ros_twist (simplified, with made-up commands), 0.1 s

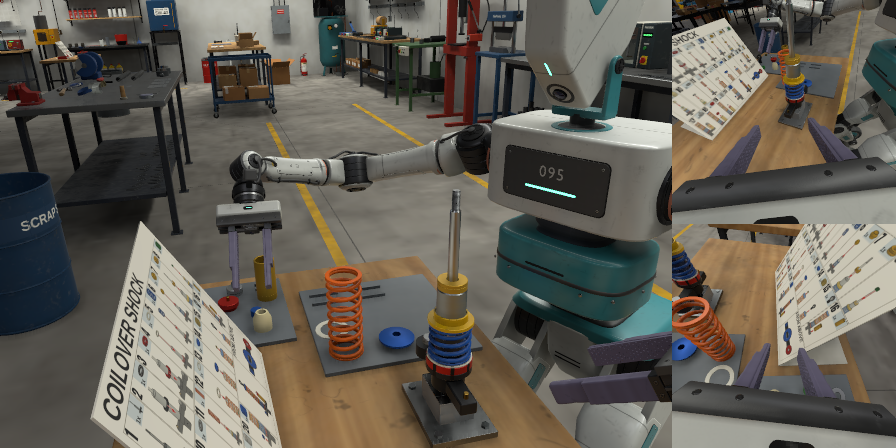R 587 -338 874, 36 61 -70, 86 -52 -1, 50. L 450 256 947, 8 -82 -57, -99 -10 0, 88. Base. Camera 984 512 1357, -54 -76 -37, -81 59 -4

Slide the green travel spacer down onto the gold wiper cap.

right_twist: {linear: {x: 0.098, y: -0.190, z: -0.110}, angular: {x: -0.01, y: 0.01, z: -0.50}}
right_gripper: {position: 0.050}
left_twist: {linear: {x: 0.000, y: 0.000, z: 0.000}, angular: {x: 0.00, y: 0.00, z: 0.00}}
left_gripper: {position: 0.088}
cmd_vel: {linear: {x: 0.000, y: 0.000}, angular: {z: 0.00}}
